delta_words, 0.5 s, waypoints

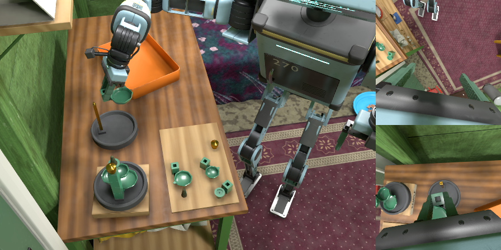R -269 862 843, -41 89 -18, -38 1 93, 25. L 437 755 522, 0 100 0, 85 0 -52, 110. Base. Camera 1880, 0 77 63, 100 0 0

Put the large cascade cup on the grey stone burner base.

R left 10 down 1 away 4 cw 3 close 25 L right 0 B500500500
